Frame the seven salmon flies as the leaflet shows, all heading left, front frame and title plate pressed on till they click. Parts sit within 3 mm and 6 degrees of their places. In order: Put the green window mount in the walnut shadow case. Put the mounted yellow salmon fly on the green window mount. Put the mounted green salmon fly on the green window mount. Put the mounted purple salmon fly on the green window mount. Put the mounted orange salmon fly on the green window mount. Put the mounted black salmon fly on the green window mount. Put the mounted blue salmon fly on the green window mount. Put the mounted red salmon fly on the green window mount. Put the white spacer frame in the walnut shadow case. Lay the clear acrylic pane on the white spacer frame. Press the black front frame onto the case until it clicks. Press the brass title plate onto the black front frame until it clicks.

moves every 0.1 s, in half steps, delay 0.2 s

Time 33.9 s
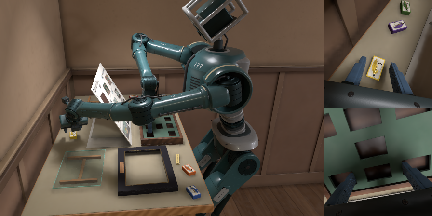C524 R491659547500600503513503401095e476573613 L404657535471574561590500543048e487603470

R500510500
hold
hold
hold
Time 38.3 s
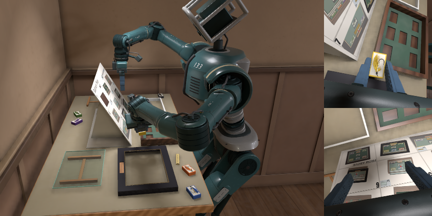C524 R457620579500600502513502401107e495561644 L485645516503577564598486513028e522594416

L507512604503508506500e427502573
L503512605503502508500e434508578
L501510605504496512500e440506583
L500514601504492513500
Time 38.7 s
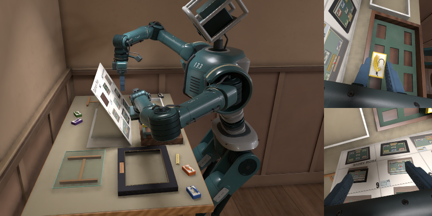C524 R457620579500600502513502401107e495561644 L488647539508576564599487503028e504595432

L499514593505490515500
L499516571504490512500
L499516547503490508500
L499510520
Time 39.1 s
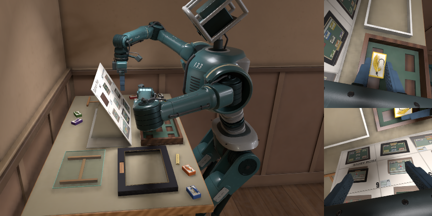C524 R457620579500600502513502401107e495561644 L489650561499575566600495507028e493598450

L499504504502498502500
hold
hold
L499504496498500500500
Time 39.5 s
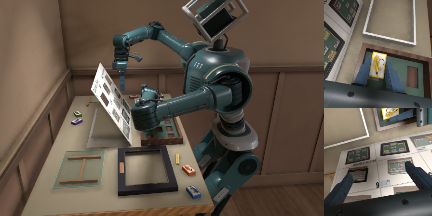C524 R457620579500600502513502401107e495561644 L489652567494574567599499511028e491601455

L499510494496500501500
L497520494
L500526498
L500520500
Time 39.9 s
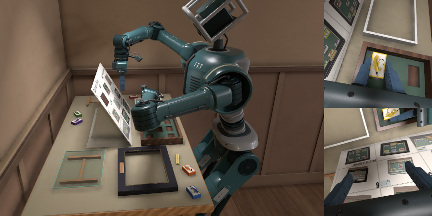C524 R457620579500600502513502401107e495561644 L489653566493575566599499511028e491601455

L500512500
L500510500
L500510500
L500508500
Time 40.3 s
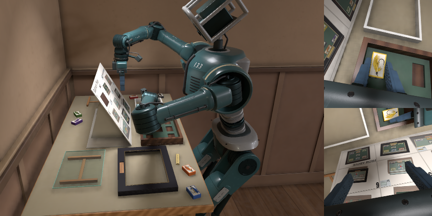C524 R457620579500600502513502401107e495561644 L489657566493575566599499511028e491604455

L500508500
hold
hold
hold
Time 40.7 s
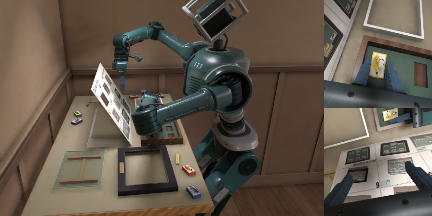C524 R457620579500600502513502401107e495561644 L489659566493575566599499511028e492605455

R502498500499514496460 L500500500500500500510
R504498497501528494460 L500500500500500500507
R506496497501544492460
R508494497498556488466 L500496500
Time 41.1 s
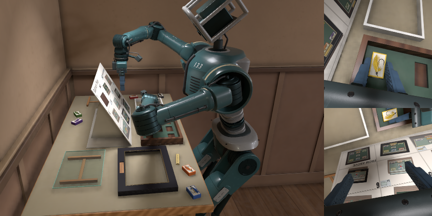C524 R457620579501600502509502400103e495561644 L489660566493575566599499511035e492605455

R510492496498560488500 L500474500
R510494496496562488500e507492503 L499450494498500500500e493458495
R512494496494562489500e511492508 L499442470492500499500
R512492498494560489500e514496514 L498448439486500498500
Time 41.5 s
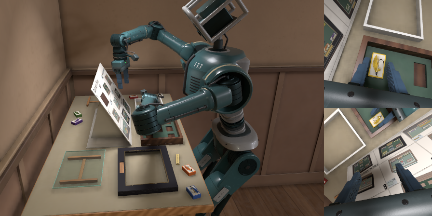C524 R459619579509600500471502404067e494561643 L489657566493575566599499511035e492604455

R510492496492560491500e515500518 L496464414479500497500
R510494496491560491500e517502519 L495482397475500496500
R510494496491560491500 L497494391471502495500
R510492496491560493500 L496500387471502495500
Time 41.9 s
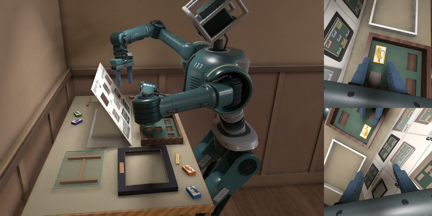C524 R461617578513599490431502427060e497560646 L488647554494581558599500511035e493591448

R510492496489560496500 L496500387471500497500
R510494498489554496500 L496500387471500497500
R508496499491542497500 L496500385471500497500
R504498497496528499500 L496502385471500497500e546476456
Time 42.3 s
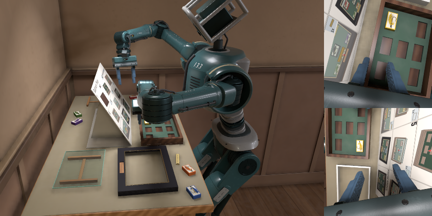C524 R463616577510597477407501464060e502561651 L487646531496591541599499511035e501584435

R502498498498514498500 L496502385471500495500
L494502388471500495500
L495502391473500496500
L496500399475500498500
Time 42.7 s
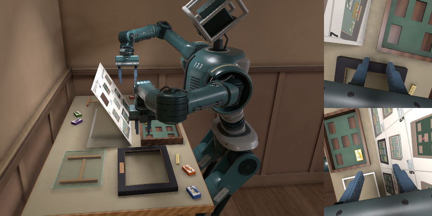C524 R465615577505596472401502487060e505562654 L486646506499598521599499511035e511579425

L497500421479500497500
L498500448486500498500e515490493
L497502472491500497500
L498502490496500499500
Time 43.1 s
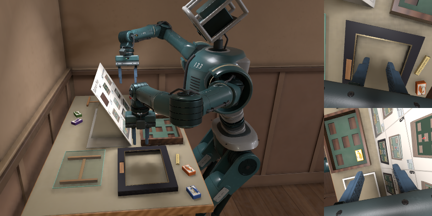C524 R465615577506596471401502487060e505562654 L485646486501600504599499511035e520579418

hold
hold
B499500501
B497498506
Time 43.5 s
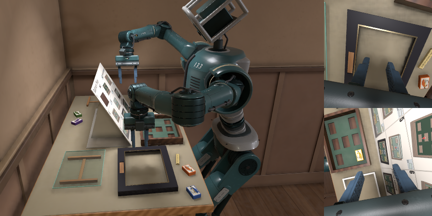C524 R465615577506596472401502487060e505562654 L485646482502600500599499511035e521577418

B493494515
B489488527
B485483538
B481479549
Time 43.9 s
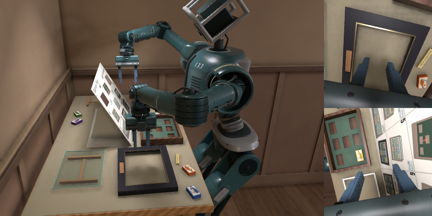C524 R465615576506596472401502485060e504562654 L487646482502600500599498513035e525577418

B477475557
B474472564
R500500502 B473469570
B471467575
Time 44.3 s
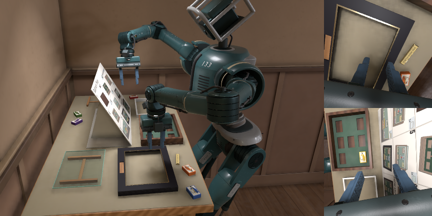C524 R468615571510596473404502471060e496562654 L503646481502600500596498526035e549577423

L500500500 B470466578
B470466579
B471466578
B471467575
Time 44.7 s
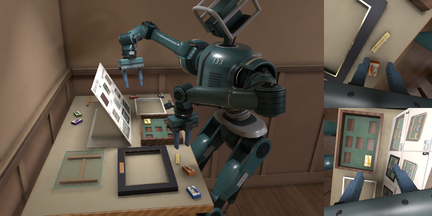C524 R474615563516596476413502451060e483562651 L528646483501600501588499547035e586577437

B472469571
B475472564
B478475557
B481478549
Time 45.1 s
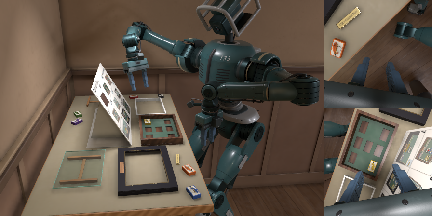C524 R482615558521596480427502432060e471562644 L553646492501600501575499566035e619577460

B484483540
L500500500 B488488529
B493493518
hold
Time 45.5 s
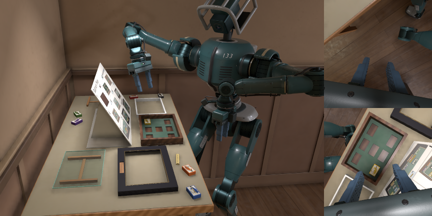C524 R487615555524596483438502422060e463562639 L567646501501600501564499576035e638577479

hold
hold
hold
hold
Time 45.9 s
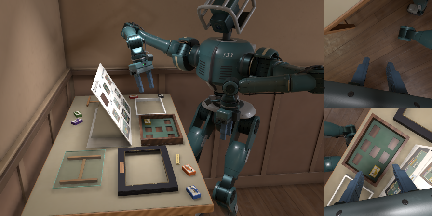C524 R488615554524596484440502420060e462562637 L570646502501600501562499578035e641577483

R480490499495502497500
R457476499489508494500
R435460496483516493500
R416448493478522491500
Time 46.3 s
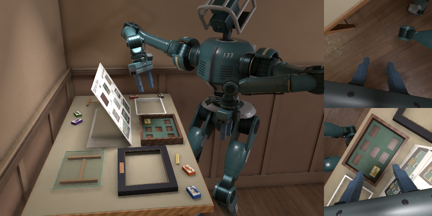C524 R487614554525595483440501420060e462562638 L570646502501600501562499578035e641577483

R408440495477528494500
R408438497479530493500
R407438501479530493500
R406444505481530493500e506502521
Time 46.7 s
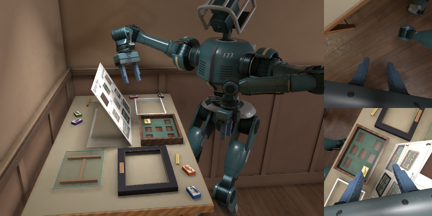C524 R470604553526590465428494431060e462567647 L570646502501600501562499578035e641577483

R403450512482530491500
R399456516484530490500
R396466523484530490500
R395476525484528490500
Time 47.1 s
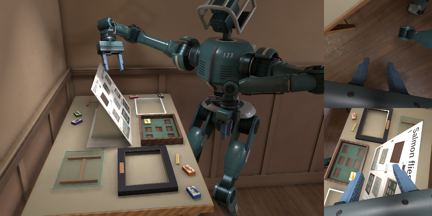C524 R450591553522582447414490450060e463568651 L570646502501600501562499578035e641577483

R395490527487524494500
R395504529489522498500
R400524532494518499500e496504490
R408542535496514499500e496506488
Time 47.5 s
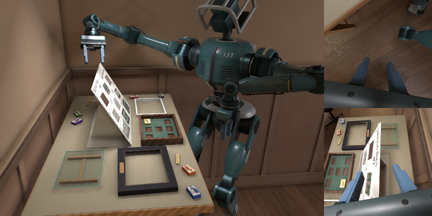C524 R427586558515574434405492469060e462570652 L570646502501600501562499578035e641577483

R425562537498510498500
R442580540502508498500
R460590543503506495500
R476596542505504493500
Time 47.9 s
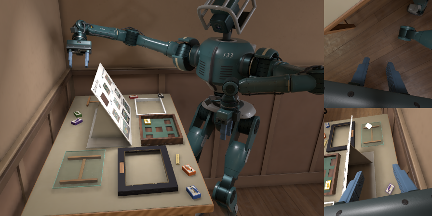C524 R408594566509571430402493480060e461572649 L570646502501600501562499578035e641577483

R486600541505504493500
R492602540505504493500
R494604539507502493500
R494602539507502495500
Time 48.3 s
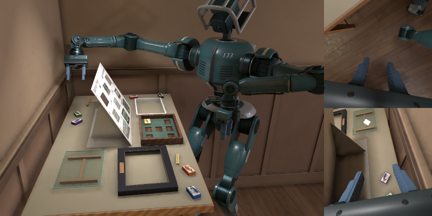C524 R402615574511572432401498483060e460579651 L570646502501600501562499578035e641577483

R492600536510504496500
R487598534510504498500e498516486
R480590528512504502500
R475576522513506506500
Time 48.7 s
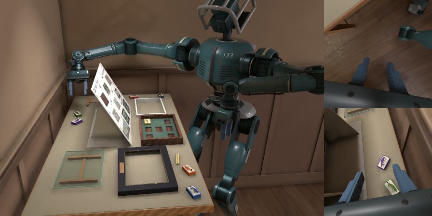C524 R400640584512576436401504485060e460586651 L570646502501600501562499578035e641577483

R478560516509506507500
R483546509507504505500
R490524504
R498508500
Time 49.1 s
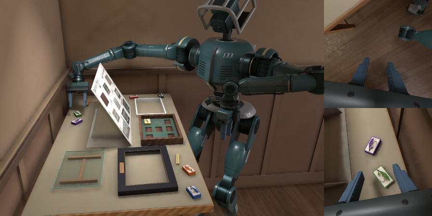C524 R396655588508581441401502489060e459590647 L570646502501600501562499578035e641577483

hold
hold
R500510502
R502522502
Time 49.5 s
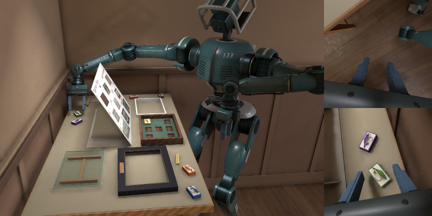C524 R395657588507581442401501489060e458590646 L570646502501600501562499578035e641577483

R502524500
R500520500
R500512500
R500504500
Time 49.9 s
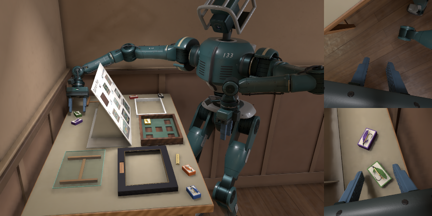C524 R395661588507581442401501489060e458592645 L570646502501600501562499578035e641577483

hold
hold
R500500500500500500460
R500500500500500500460
R500500500500500500460
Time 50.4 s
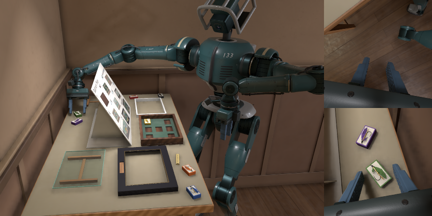C524 R395662588507581442401501489059e458593645 L570646502501600501562499578035e641577483

R500500500500500500460
R500502500500500500463
hold
hold
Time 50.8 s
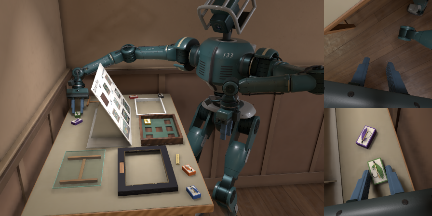C524 R395662588507581442401501489030e458593645 L570646502501600501562499578035e641577483

hold
R500496500
R500490500
R500480500
R500474500
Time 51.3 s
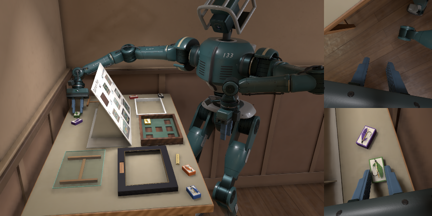C524 R395662588507581442401501489029e458593645 L570646502501600501562498578035e641577483

R500478500
hold
hold
hold
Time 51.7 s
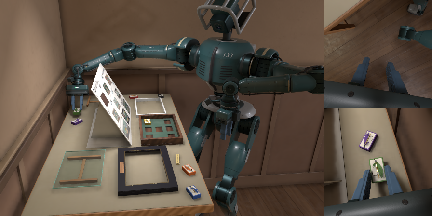C524 R395657588507581442401501489029e459591647 L570646502501600501562499578035e641577483

R503478495
R509454491498498500500
R512436488498496500500
R515426481496494499500
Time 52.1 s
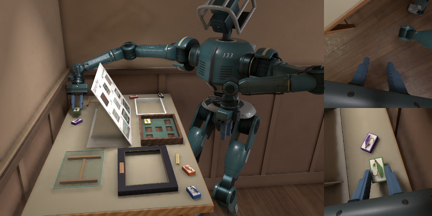C524 R396654588507581442401501489029e459590648 L570646502501600501562498578035e641577483

R518414475494492501500
R519406469494492501500
R519400465494490503500e504468501
R518398461494490503500e501466492
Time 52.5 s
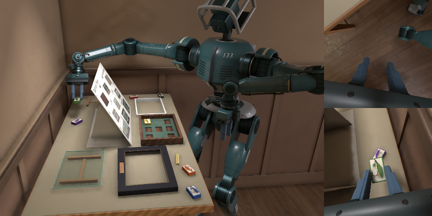C524 R399637583509580440401500485029e460585652 L570646502501600501562498578035e641577483

R520398458493492505500e499468492
R522400458493492505500
R525402457495492507500
R531406456497494507500
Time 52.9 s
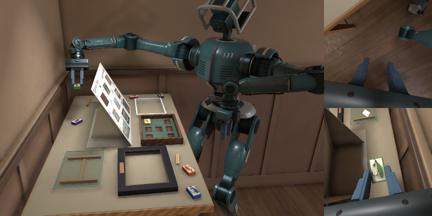C524 R403615575510577437402496479029e461578651 L570646502501600501562498578035e641577483

R542410457497498507500
R554414459501500508500
R569428462506502509500
R581442465508504509500e513472516
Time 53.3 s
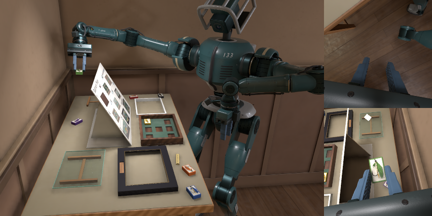C524 R411595566508577436403490476029e461572650 L570646502501600501562498578035e641577483

R590464469511502508500
R598486470514496510500
R598514470516490512500
R596534470516486512500
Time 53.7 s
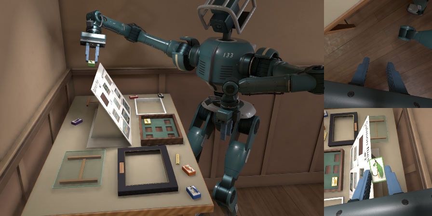C524 R429585559500581442404484477029e463567653 L570646502501600501562498578035e641577483

R591550471516482510500
R587562472516480510500e499488484
R581570473514484510500
R579572475512488510500
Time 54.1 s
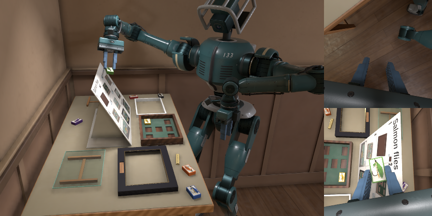C524 R449593553499588452409479464029e464565652 L570646502501600501562499578035e641577483

R577574477509494507500
R575574478509500503500
R577574477506506499500
R577574477504512497500e497484454
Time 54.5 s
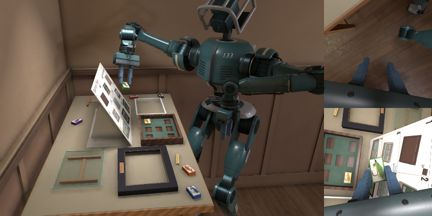C524 R466609548496591459413476456029e463563647 L570646502501600501562499578035e641577483

R579572477499516492500e498484450
R581572477496518488500
R583570476492518485500
R583566474489518484500
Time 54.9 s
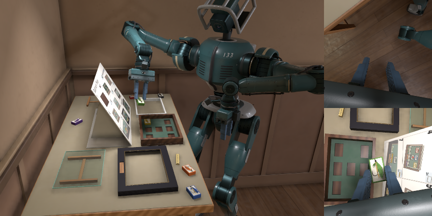C524 R483625543495592461409480464029e462560637 L570646502501600501562498578035e641577483

R583566472487518482500
R585566472485516480500
R583564472481514481500
R575558474481514481500e496560440
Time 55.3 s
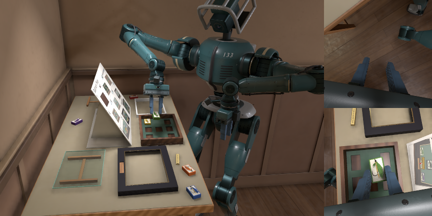C524 R501640538500589454403489478029e461562623 L570646502501600501562498578035e641577483

R556548481486510486500
R539534488491506491500
R517518493
R504506497498500498500
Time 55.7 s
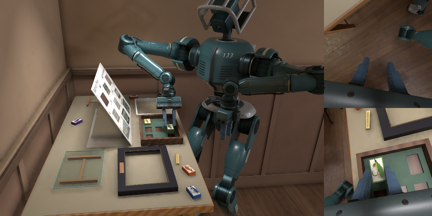C524 R516651533506582444401498487029e460574610 L570646502501600501562499578035e641577483

hold
R498500500
hold
R498506502
